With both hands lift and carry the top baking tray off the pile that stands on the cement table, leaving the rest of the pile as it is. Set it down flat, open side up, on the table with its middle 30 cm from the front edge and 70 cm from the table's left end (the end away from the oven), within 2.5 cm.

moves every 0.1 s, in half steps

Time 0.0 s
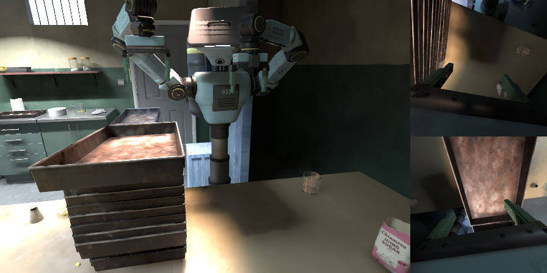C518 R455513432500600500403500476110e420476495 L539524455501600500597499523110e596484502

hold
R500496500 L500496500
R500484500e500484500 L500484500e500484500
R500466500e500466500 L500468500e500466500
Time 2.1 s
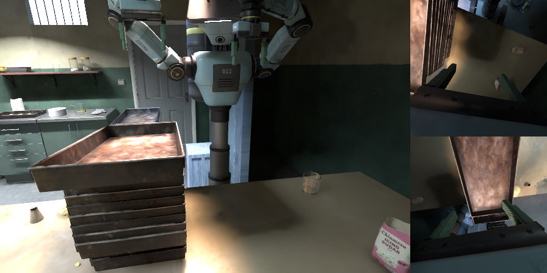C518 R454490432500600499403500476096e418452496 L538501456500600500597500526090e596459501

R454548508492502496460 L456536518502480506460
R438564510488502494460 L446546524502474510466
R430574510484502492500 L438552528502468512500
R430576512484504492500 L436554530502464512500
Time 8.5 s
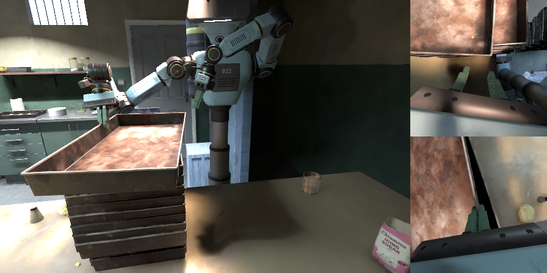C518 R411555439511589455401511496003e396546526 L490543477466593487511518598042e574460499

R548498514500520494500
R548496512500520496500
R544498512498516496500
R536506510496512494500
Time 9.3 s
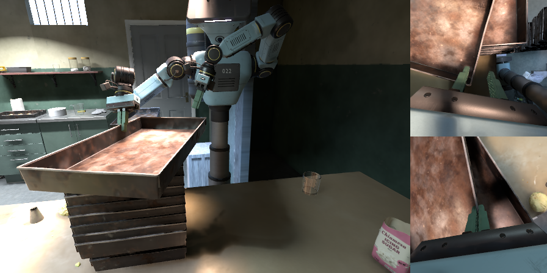C518 R424558442503586450402512515003e399551528 L490543477466593487511518598042e574460499

hold
hold
R502502500500500500539
hold
hold
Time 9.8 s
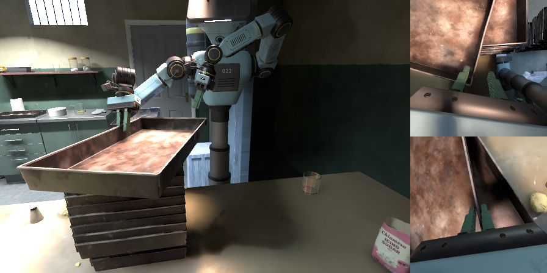C518 R424558443502586450402512515014e399551528 L490543477466593487511518598042e574460499

hold
hold
hold
hold
hold
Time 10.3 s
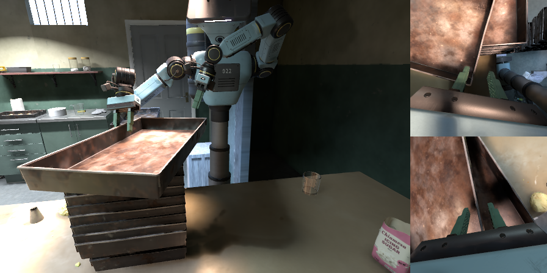C518 R425558443503586450402512515042e399551528 L490543477466593487511518598042e574460499

R498500488 L500504500
R496500476 L500508498
R492498456 L500514496500502500500
R490498438 L498518492
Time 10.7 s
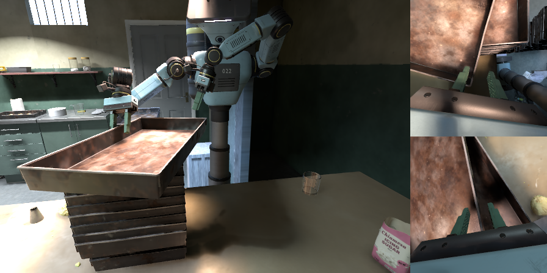C518 R423558436503586450402512515042e398549524 L490545477466593487512518598042e574461499

R488496426 L500522488500504500500
R486496420 L502526488500506500500
R486496420 L502526488
R486498422 L502524488500504500500
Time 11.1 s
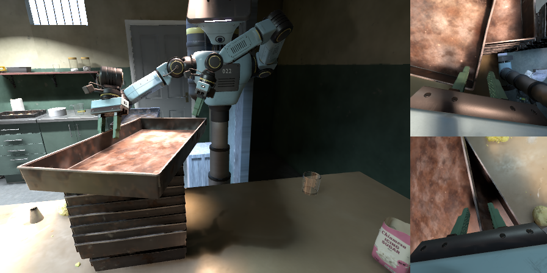C518 R420557419503587450402512515042e397541512 L490550474466593488515518597042e574465496

R486498422500500500500 L500524490
R486498422 L500524492500502500500
R488498426 L498522496
R490498430 L498520498e490506498
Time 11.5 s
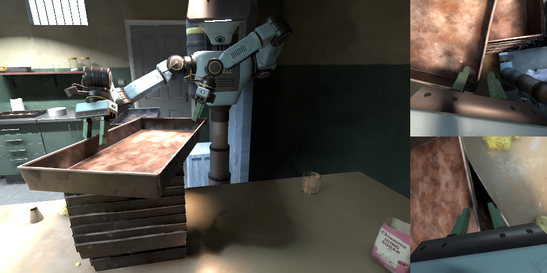C518 R417557402503587451402512515042e402538499 L490555473465593489516518597042e573468494

R490496434498502502500 L498520498e490504500
R490498440 L498518498
R492498444 L498518498
R494498448 L498516498
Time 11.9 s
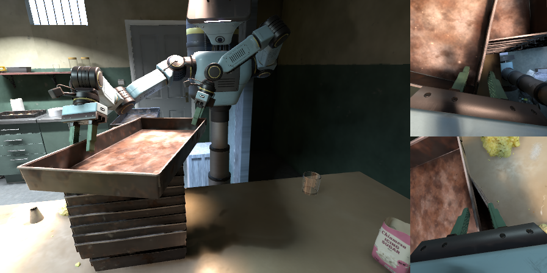C518 R415557390502587450402512516042e409536488 L489559472465593489516517597042e571470494

R496498460 L498512498
R496498472 L500508498
R496498486 L500504500
hold
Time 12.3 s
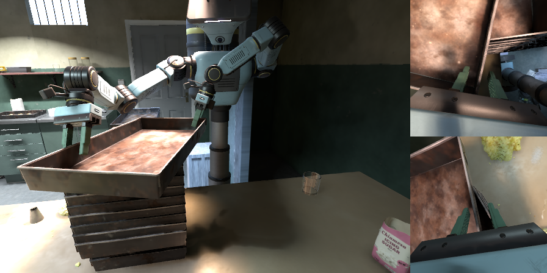C518 R415556385502587450402511516042e413534482 L489560472465593489516518597042e570471494

R500500500
hold
R500500500500500500460 L500500500500500500460
R500500500500500500460 L500500500500500500460
R500500500500500500468 L500500500500500500465
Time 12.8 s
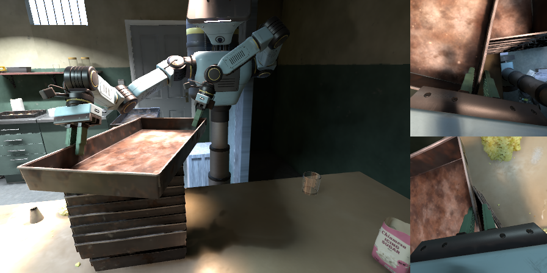C518 R415556385502587450402511516011e413534482 L489560472465593489516518597013e570471494

hold
hold
hold
hold
hold
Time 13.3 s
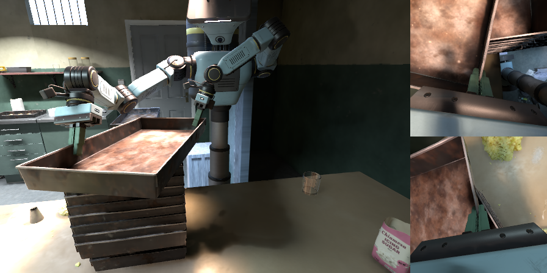C518 R415556385503587450402512515003e413534482 L489560472466593490517517597003e570471493

R498496500 L500494500
R498490500502500500500 L500486500500498502500
R498480500504500498500 L500470500502498502500
R500470500504500496500 L502460500
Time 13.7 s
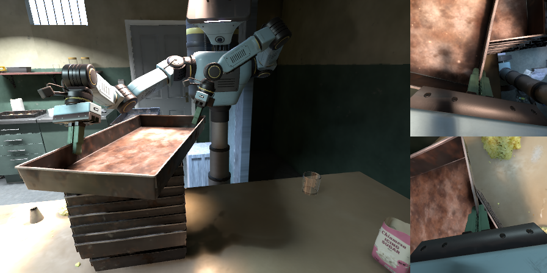C518 R415555385503588453402511515003e414533481 L489557472465593493517514598003e572472493

R502462502502500496500 L502454500500498502500
R498464504504500496500 L500454502502498502500
R498470502 L500464500
R500476500500500496500 L502476498498498502500
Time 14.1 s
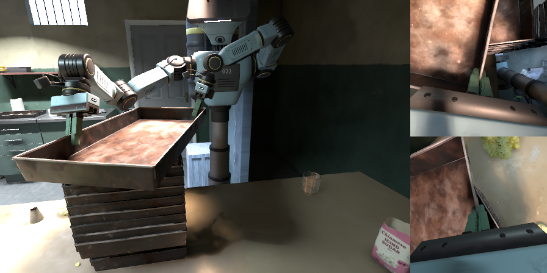C518 R415550385503589455402511516003e415529479 L489550472465594495517512598003e574470494

L502486500
L500492500498498502500
hold
hold
R502492500 L502496500
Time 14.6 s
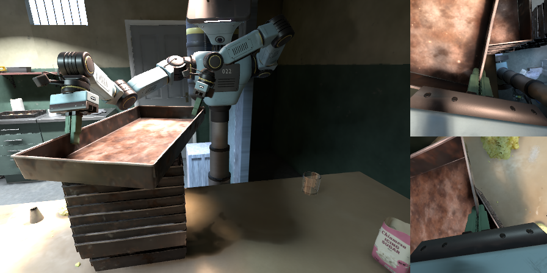C518 R414549385503589455402511516003e415528479 L489549472465594495517511598003e575469494

Re486486506
Re474472512
Re470466514
Re474468514
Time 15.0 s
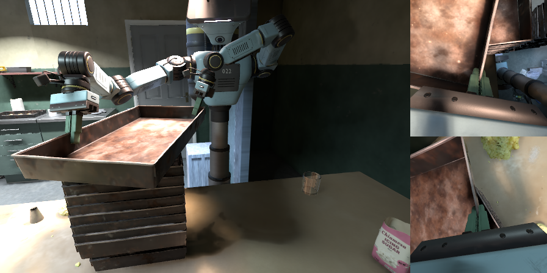C518 R415548385502589455402511516003e411524480 L489549472465594495517512598003e575469494

R500496502e478470510
Re478464510
Re482468508
Re484468508
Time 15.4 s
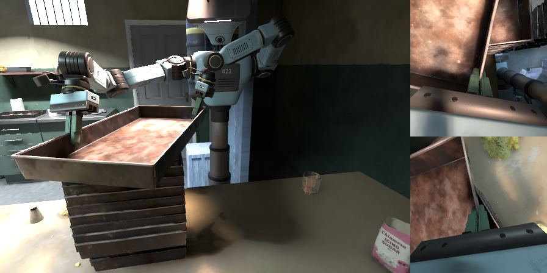C518 R415548385502589455402511516003e407517482 L489548472465594495517511598003e575469494

Re486466506
R500496502e486468510
Re490470504
Re492474504
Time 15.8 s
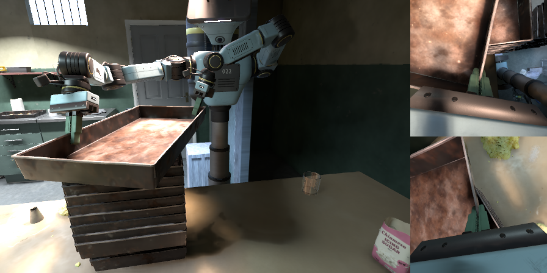C518 R415548385502589455402511516003e405511483 L489549472465594495517511598003e575469494

Re492472506
Re492472506
Re496472504 Le502496502
R502496502500500496500e498474502 Le502496502
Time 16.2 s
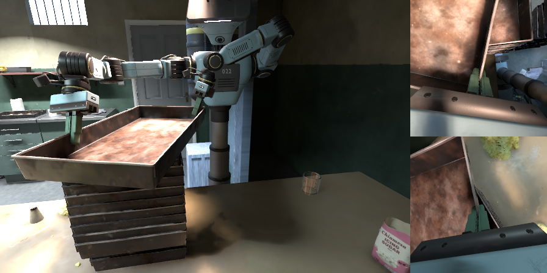C518 R415548385502589455402511516003e404505484 L489548472465594495517511598003e575470494

Re498474502 Le502496502
Re500474500
Re500470502
Re500472504
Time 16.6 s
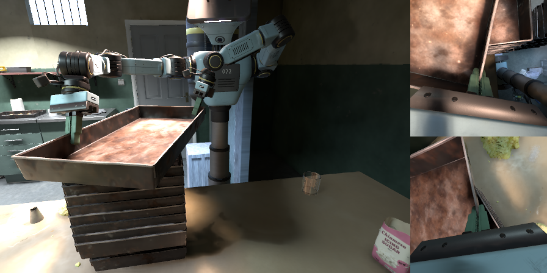C518 R414548385502589455402511516003e404499484 L489548472465594495517511598003e575470494

Re502472500
R502496502e502476502
Re502482500
hold
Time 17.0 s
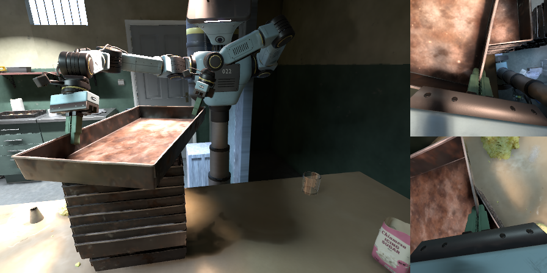C518 R415548385502589455402511516003e404494484 L489548472465593495517511598003e575470494

hold
R510496502 L510498502
R522496504 L520498504
R540494506 L536496506
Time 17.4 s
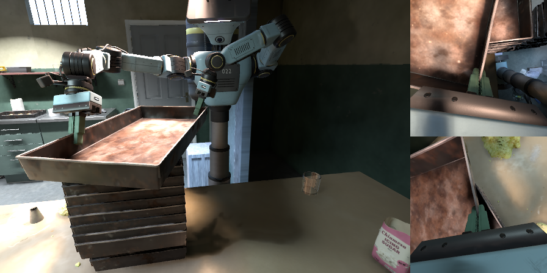C518 R417548385502589455402510516003e404494484 L491549473465593495517511598003e577469494

R556494506 L550496508498496502500e540474514
R576494508500498496500 L566496514
R590494510500496496500e514486488 L580492518496494500500
R602492512500496496500e520480484 L588492522496492500500
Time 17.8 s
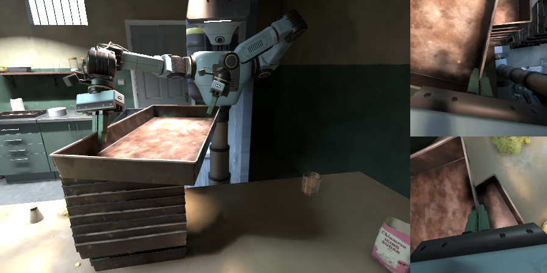C518 R431548386503589455402510514003e407492482 L504548475465593494515512598003e588464497

R608490514500496496500 L592492524496492502500
R612490514500494496500 L592492528496490502500
R612490514500492496500 L588492528496488500500
R612490514500492498500e542484470 L584492530496488500500
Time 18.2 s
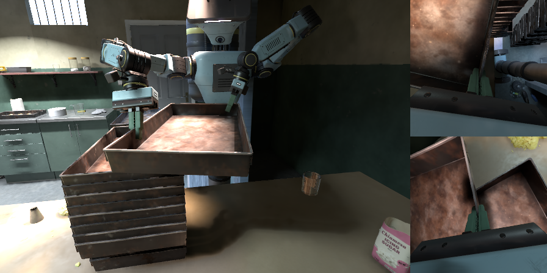C518 R458547389505589455401510508003e413489477 L525547482464593492509512599003e605460504

R612490514502492498500e548482470 L582492532496486502500
R612490512500490498500e552486468 L580494530496486500500
R612496508500490496500e558486468 L580498528494486500500
R610506502502492496500 L580506520494486500500
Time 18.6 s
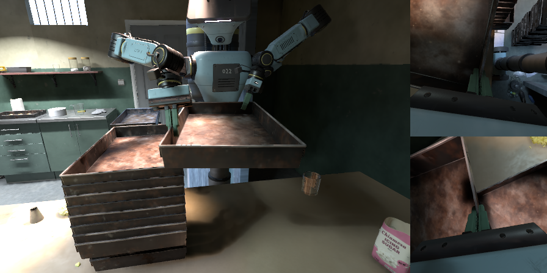C518 R480546390508589455401510502003e425485470 L540547487464593489502513599003e620457515

R606520498502492496500 L578520514496488500500e570526542
R594542494 L576544506496490500500e578566526
R582566494500498498500 L574568502496492500500e578592518
R564586500 L564584504e570608514
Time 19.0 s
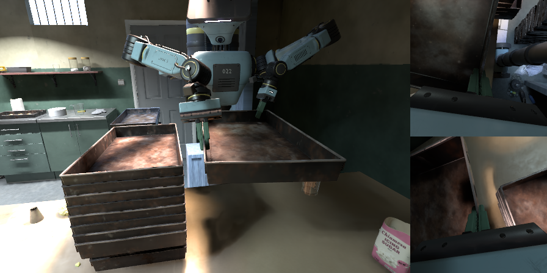C518 R502557389510589456401510496003e440488463 L558559489465593487497513599003e636469521

R550594508 L554592510e560618516
R540598514 L546598518e552622524
R536598520 L542600522e544622534
R534600522 L542602526498496498500e534614538
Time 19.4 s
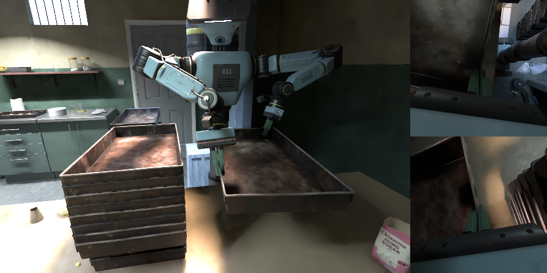C518 R512579393511589456401510496003e450498459 L567580492464592486497514599003e648494525

R532600522e520528498 L542602528e528600542
R530600524e538562496 L540602530e518578540
R528602524502502498500e536574500 L536602532e512574540
R524604524e538572504 L536602532e506572538
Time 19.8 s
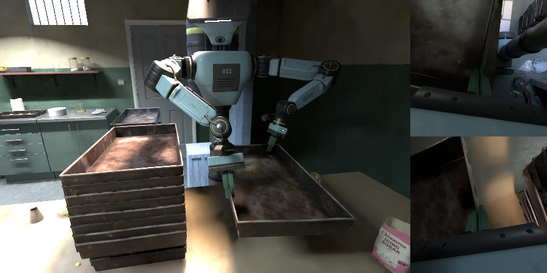C518 R520601399511589456401510496003e460511458 L575602498465592486496514599003e652512533

R522600522e542568510 L536602530e502564530
R520602522e544572514 L534604532498498498500e496558522
R518602520e546576522 L530604532e496566526
R516600516e542586530 L526602530e490566524
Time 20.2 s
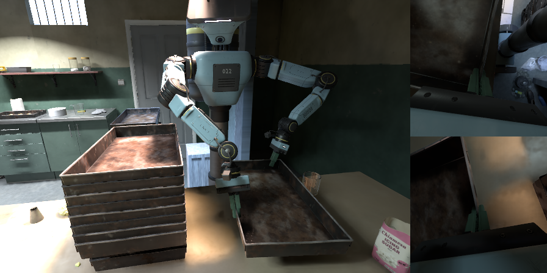C518 R526621404512589457401511496003e470526461 L580622502465592486496514599003e652525538

R512592514e540588538 L524596526e488558512
R504580508e538574538 L518584520e484548504
R498566504e536560536 L514570516e486544502
R494548498e532546530 L510552512e488534504
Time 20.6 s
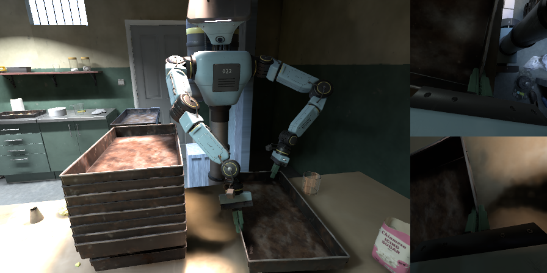C518 R530641408512589457401511496003e479542469 L584641506464592486496514599003e648534538

R492534496e528536528 L506538510e492528506
R490522492e522528522 L504526506e494522506
R488514492e518522518 L504518504e496518506
R490506490e508512510 L504512504e498514512
